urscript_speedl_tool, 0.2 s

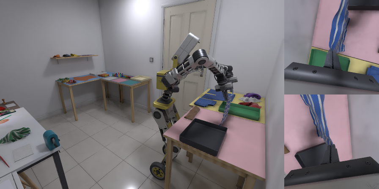R 657 412 1012, 28 93 -23, 72 -37 -59, 2. L 812 412 1203, 7 89 -46, -72 37 59, 2. Base. Camera 1429, -1 34 94, 100 2 0

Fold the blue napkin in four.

speedl(in_tool([-0.001, 0.035, 0.074, -0.06, -0.01, 0.01]), a=5) # right
rq_move(245) # right
speedl(in_tool([-0.023, -0.033, 0.070, 0.06, -0.07, 0.01]), a=5) # left
rq_move(255) # left
set_base([0.000, 0.000, 0.00])
